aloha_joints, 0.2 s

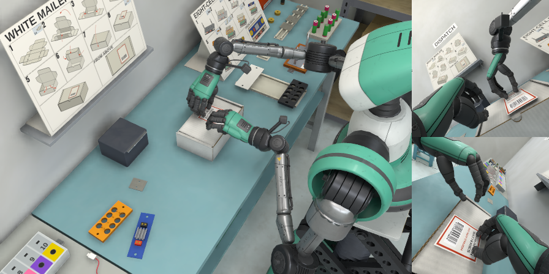R joints 72 25 -56 75 86 -76 -48, 573 -38 935, 7 0 -100, 8 100 1, 22, tips 15 28 124, 21 66 125, 4 66 126, -12 66 121, -27 68 109. L joints 15 21 -47 129 -48 -63 59, 489 35 971, 77 -2 -64, -64 -1 -77, 25, tips 15 -27 124, 21 -66 125, 4 -66 125, -13 -67 122, -28 -69 109. Torso joints 246. Base. Camera 10 925 2062, 33 -57 -75, -87 -50 -1
[0.268, 0.372, -0.825, 2.257, -0.839, -1.105, 1.026, 0.26, 0.015, -0.027, 0.124, 0.021, -0.066, 0.125, 0.004, -0.066, 0.125, -0.013, -0.067, 0.122, -0.028, -0.069, 0.109, 1.255, 0.444, -0.973, 1.301, 1.507, -1.322, -0.841, 0.23, 0.015, 0.028, 0.124, 0.021, 0.066, 0.125, 0.004, 0.066, 0.126, -0.012, 0.066, 0.121, -0.027, 0.068, 0.109, 0.246, 0.000, 0.000, 0.000]

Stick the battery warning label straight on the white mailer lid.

[0.327, 0.383, -0.730, 2.219, -0.604, -1.127, 0.917, 0.26, 0.015, -0.027, 0.124, 0.021, -0.067, 0.125, 0.004, -0.066, 0.125, -0.013, -0.067, 0.122, -0.028, -0.069, 0.109, 1.247, 0.445, -0.973, 1.297, 1.509, -1.317, -0.851, 0.25, 0.014, 0.027, 0.125, 0.021, 0.066, 0.125, 0.004, 0.065, 0.125, -0.012, 0.066, 0.121, -0.027, 0.068, 0.109, 0.246, 0.000, 0.000, 0.000]
